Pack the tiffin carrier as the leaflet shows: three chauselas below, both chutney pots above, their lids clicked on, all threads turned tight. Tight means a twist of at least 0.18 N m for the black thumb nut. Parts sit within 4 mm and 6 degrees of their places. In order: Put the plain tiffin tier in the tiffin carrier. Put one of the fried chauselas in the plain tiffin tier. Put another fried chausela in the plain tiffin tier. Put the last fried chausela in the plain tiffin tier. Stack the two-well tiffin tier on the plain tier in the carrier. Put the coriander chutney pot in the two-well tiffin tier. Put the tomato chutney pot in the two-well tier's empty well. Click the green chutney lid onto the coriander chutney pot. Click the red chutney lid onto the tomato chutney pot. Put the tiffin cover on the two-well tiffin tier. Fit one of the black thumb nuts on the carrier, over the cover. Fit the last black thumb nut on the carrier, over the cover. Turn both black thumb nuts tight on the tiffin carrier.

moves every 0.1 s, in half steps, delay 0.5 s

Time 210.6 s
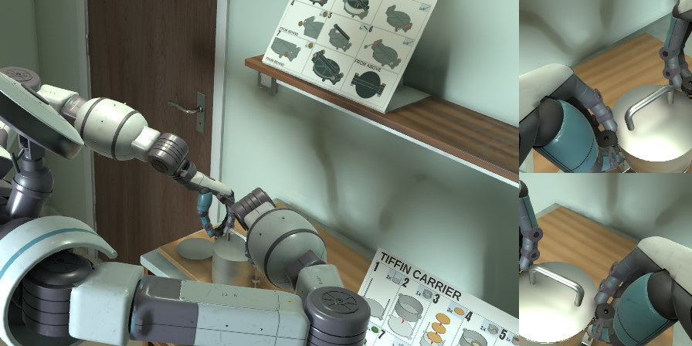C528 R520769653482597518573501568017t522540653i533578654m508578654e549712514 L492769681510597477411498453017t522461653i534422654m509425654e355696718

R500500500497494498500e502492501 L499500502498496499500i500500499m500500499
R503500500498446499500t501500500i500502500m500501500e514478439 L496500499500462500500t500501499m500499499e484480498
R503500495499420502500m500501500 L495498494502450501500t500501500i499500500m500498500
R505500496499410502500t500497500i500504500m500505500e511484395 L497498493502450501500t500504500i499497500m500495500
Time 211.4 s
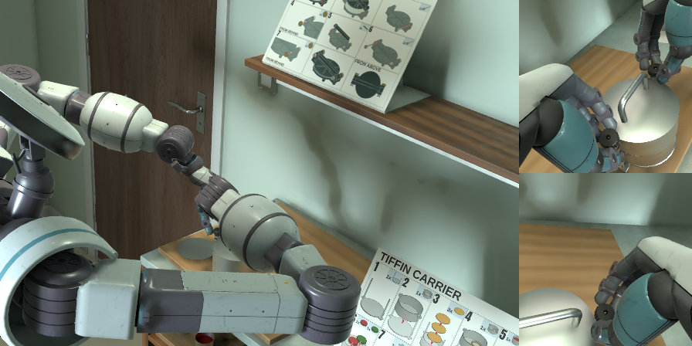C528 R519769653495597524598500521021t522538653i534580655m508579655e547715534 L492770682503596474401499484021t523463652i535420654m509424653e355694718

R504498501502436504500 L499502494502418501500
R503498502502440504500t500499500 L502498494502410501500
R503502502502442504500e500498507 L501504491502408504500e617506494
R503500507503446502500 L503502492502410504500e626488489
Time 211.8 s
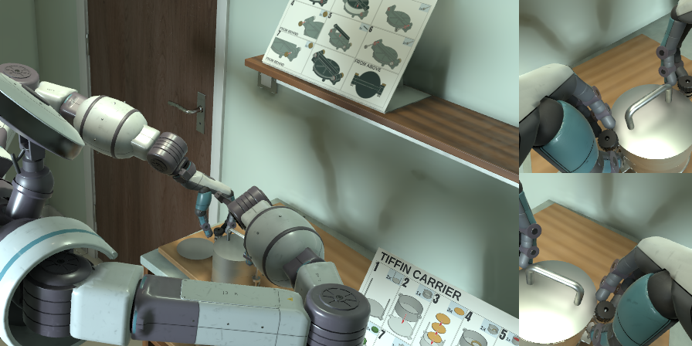C528 R520770653482597514565501576032t522533653i534586655m508585655e549711516 L491769681513596477416498445032t522468653i534415655m509415654e354694718

R501498506502460501500 L502500494502430504500e606486485
R499500502500480503500 L498502496502464504500
hold
Lt500501500
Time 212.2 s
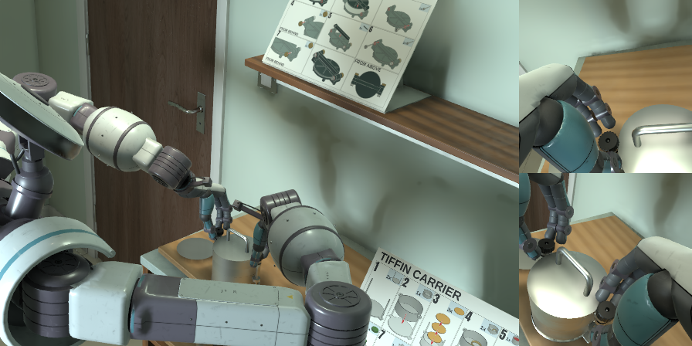C528 R520769653476597504524502597032t522532653i534584655m509585655e549707513 L491769681525596489465498406032t522468653i534415655m509415655e366699718

Lt499501500
R500502500500500500500
Rt500501500i500498500m500498500 L501502498502500501500t499498500i500501500m500502500
R502502501500498500500t500505500i500495500m500495500 L501502498502498501500t500495500i500505500m500505500
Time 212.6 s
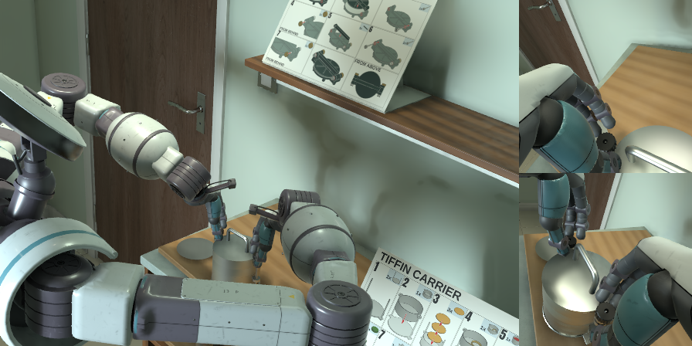C528 R521769653474597499500501600032t522532653i534584655m509584655e549709515 L492769681526596500505499400032t522468653i534415654m509415655e385698716

R503502502500496500500i500494500m500495500 L501502498500496500500t500495500m500505500
R503500502t500504500i500494500m500498500 Lt500495500i499505500m500505500
R502500501500502500500t500504500i500496500m500501500 L500504500500504500500t500495500i499505500m500505500
R501500498500520500500t500501500i500498500m500498500 L499504504500532500500t500497499i500501500m500501499
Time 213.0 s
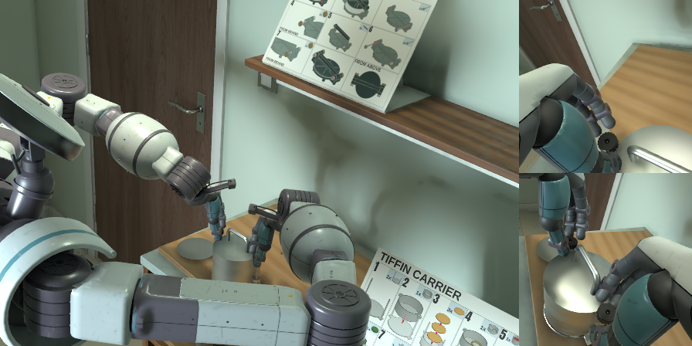C528 R520769653474597499500501600032t522532653i534584655m509584654e549709515 L491769681526597500505499400032t522468653i534415654m509415655e385698716

R500500497500538500500t500507498i499496498m499495498 L500504507500566500500t501491497i500503499m500503498e416492511
R498500496498552499500t501512496i498493497m499492497e498506482 L497504508500588500500t500485495i499506498m500506497
R497500498500558497500t501514495i498491497m499491496e497530483 L497502508500598497500t500482494i499507497m500507497
R500500497501560498500t501514496m500491497 L499500509500592497500t499480494i499508497m499508497
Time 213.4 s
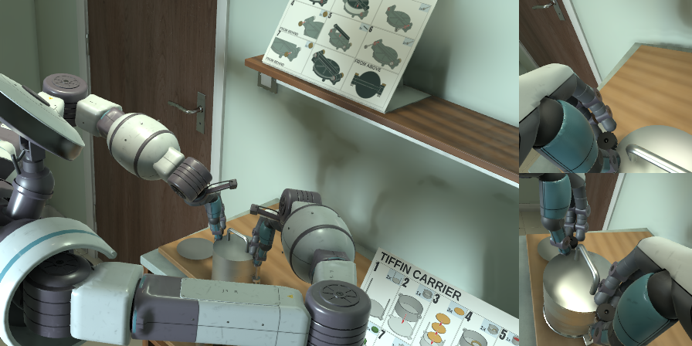C528 R521769654474597499498501600022t522537653i534578655m509581655e549709516 L492769680526597501506499400023t521464654i534421655m509421655e386698716

R500498497501562498500t502516495i498490497m500491497 L501500508500582497500i499509497
R500498497500564497500t502517495i498489497m500491497 L501500508497574498500t499479493i498510497m499510497e445492498
R500500497500576497500 L500500507497566498500t498479493
R500498497501586498500t501516495i499490497e497514567 L501500506498558499500t498480494m500509497
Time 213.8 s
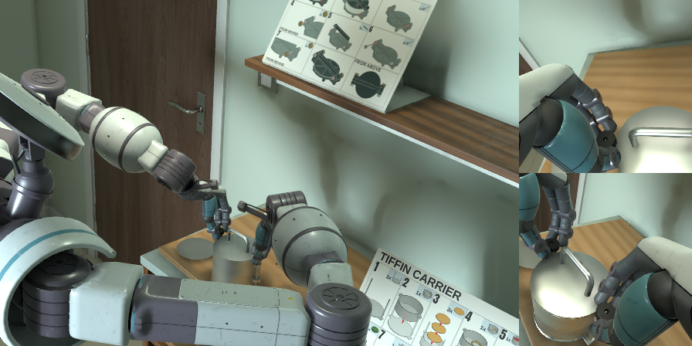C528 R520769653475597506528502596018t522540652i534578654m509579654e549709513 L492770680522597488457498410018t524461652i534423654m509423653e372696718

R498498499500590497500t500515495m499493497 L501500506498554499500t498482494
R498498499498588499500t500511497i499494498m500495498e490510601 L501500506497552498500t498487496i499507498m500506498
R496498499498582499500t500503499i499498499m500499499 L501500506497552498500t499496499i500502499m500502499
R497498500497562498500t501500500i499501500m500501500 L502500504498542499500t500501500i500499500m499500500
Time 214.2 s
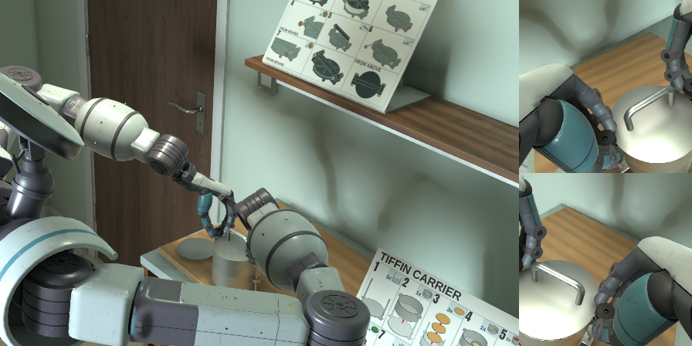C528 R520769653481597517569501572017t522540652i534577655m509578654e549713514 L492770681511597477414498450016t524460652i534422654m508424653e356695718

R501498498497506498500t501500500m500501500e498492516 L500500503500504500500m499500500
R504500498498452499500i500502500m500501500e512478445 L497500500500468500500t499501500m500499500e487480498
R503500495500424500500t500500499m500501500 L495498497500452500500t499501500i500499500
R505500496499412502500t499498499i500504500m500504500e511484398 L498498496500448500500t499503500i500497500m500496500
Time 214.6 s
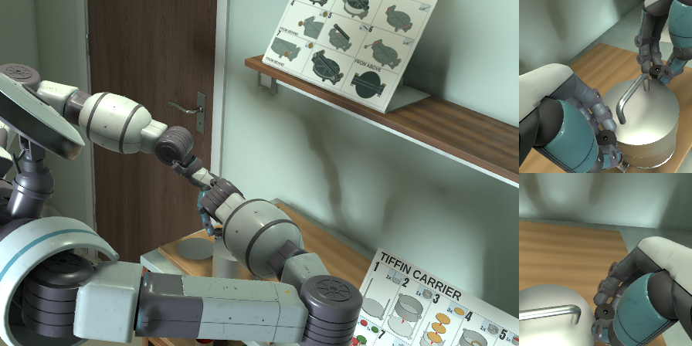C528 R520769653496596526599501514018t522539653i534577654m509578654e547717530 L492769681502596474401499488017t524460653i534422654m508423654e355694718

R504502501499408502500t499495500i500506500m500504500 L498500499500448500500t500504500i499497500m500496500
R503502502500412503500t499495501m500504500e504484422 L497500500502446501500
R503502502502420504500i500502500 L497502498502438501500t499503500i500499500m501498500e514534505
R503498502503430502500e502472462 L498500496503430500500
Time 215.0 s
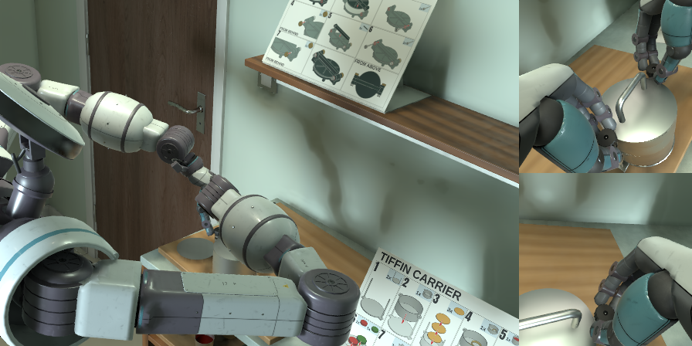C528 R520769654495597524598500520021t523537653i534579655m509579654e547717534 L492770681503596473401499484020t524462653i534419654m508421654e355693718

R503498502503436502500 L499500494502420501500t498502500m501499500
R502498501502438504500 L500498493502412501500t498502500
R503502502502440504500t499503500i500498500m500498500e501498506 L500504493500408503500t499499500i500502500m500502500e612510494
R504500505502446504500t499506500i500495500m500496500 L502502494502408504500t499496500i500504500m500504500
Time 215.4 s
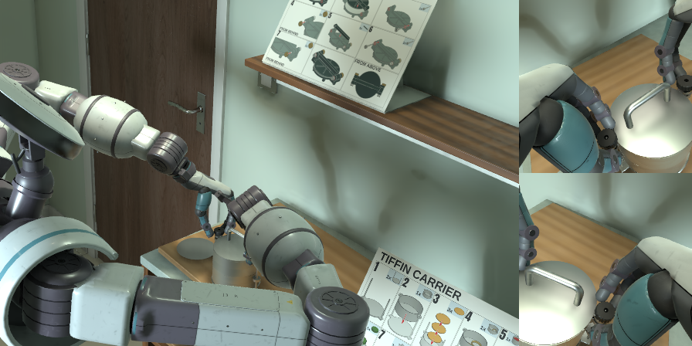C528 R520770653482597514566502575031t522533653i534585655m509584654e549713517 L491769681513596477416498446028t524465653i533416654m508417654e354693718

R502500504500456503500 L502500494502422504500i500504500m500504500e615504483
R500500503502474501500t500505500i500495500m500496500 L502502494502458504500i500504500m500504500
R497498500502498501500t500504500i500498500m500501500 L500502497502498504500t501502500i500504500m500504500
R497500498500524500500t501503499m500499500 L496502502500540503500t501498500i500501500m500501500
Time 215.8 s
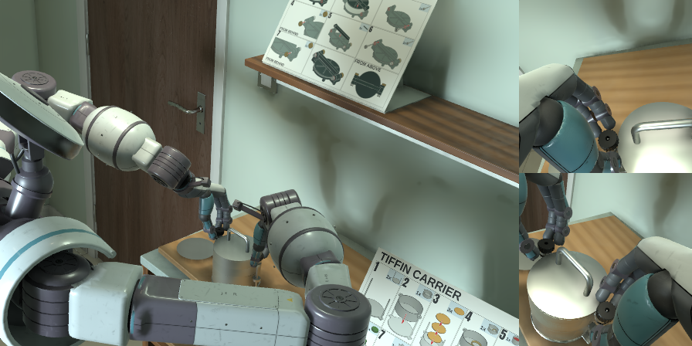C528 R520769653476597505524502597032t522532653i534585655m509584654e549709513 L491769681524596488463498407031t522468653i534416654m509416654e365698718

R497500498500544500500t501510497i499495498m500496498 L497502505502574501500t501488497i499505498m500505498e408492513
R497500498500554500500t502516494i498491497m500492497e499510480 L497502505500592500500t501478494i498509497m499509496
R497500498500558497500t502517494i498491497m499491497e498524489 L498502506498598499500t502475491i498512496m499510495
R500498497501562498500t503519494i498489497m499490497e495542497 L500500507498590499500t501477492
